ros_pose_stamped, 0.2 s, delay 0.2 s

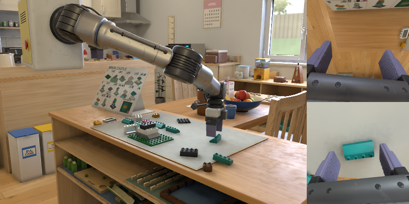R 573 -324 50, 0 0 -100, 85 52 0, 78. L 372 525 334, 0 0 -100, 0 -100 0, 94. Base. Camera -235 -1213 413, 49 85 -20, 87 -50 -1
right_pose: {position: {x: 0.5729, y: -0.3242, z: 0.0497}, orientation: {x: 0.490, y: 0.871, z: 0.000, w: 0.000}}
right_gripper: {position: 0.0784}
left_pose: {position: {x: 0.3723, y: 0.5253, z: 0.3336}, orientation: {x: -1.000, y: 0.000, z: 0.000, w: 0.000}}
left_gripper: {position: 0.0940}
base: {forward: 0.0000, left: 0.0000, turn_left: 0.000}

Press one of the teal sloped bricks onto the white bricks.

right_pose: {position: {x: 0.5730, y: -0.3243, z: 0.0344}, orientation: {x: 0.491, y: 0.871, z: 0.000, w: 0.001}}
base: {forward: 0.0000, left: 0.0001, turn_left: 0.000}
